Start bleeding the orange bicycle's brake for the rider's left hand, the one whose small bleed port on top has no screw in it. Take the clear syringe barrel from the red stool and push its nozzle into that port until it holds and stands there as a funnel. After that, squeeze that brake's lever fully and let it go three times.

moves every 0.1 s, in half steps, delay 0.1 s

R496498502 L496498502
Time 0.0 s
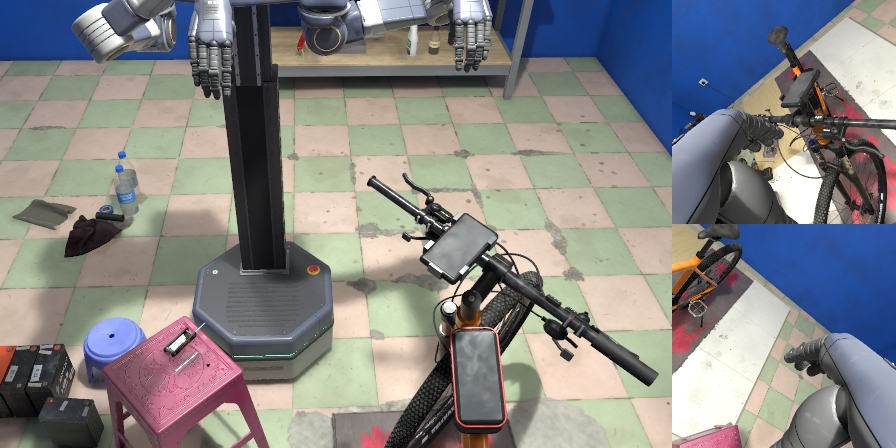C542 R453644513500600500504500400096t515488623i521606624m504606625r487607622l472604602e388639545 L567651555500600500496500600096t515512623i521394624m504394625r487393622l472396602e569656634

hold
R498500503i501500500r500489501l500498501
R498500503i502500500m501500500r500458494l502476507 L498498503
Rm502500500r502437467l506446496
Rm502500500r503451448l507440468
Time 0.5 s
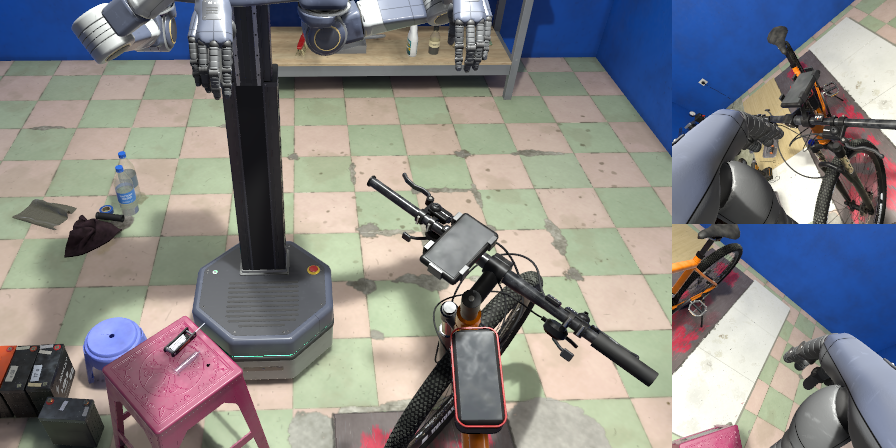C542 R453644513500600500504500400096t515488623i523605624m505606625r487574619l473587608e388639545 L567651555500600500496500600096t515512623i521394624m504394625r487393622l472396602e569656634

Ri501500500l505464455
Rl501491466
Rl500501485
Rr500501495
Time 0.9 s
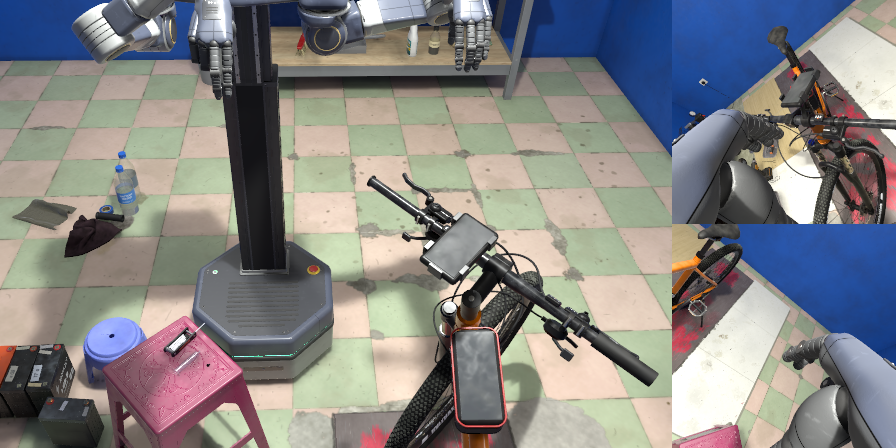C542 R453644513500600500504500400096t515488623i524605624m506606625r490539570l479539562e388639545 L567651555500600500496500600096t515512623i521394624m504394625r487393622l472396602e569656634

Rl500500497
Li501500500r500511501l500502501
Li502500500m501500500r500542494l502524507
Li502500500m502500500r502563467l506554496
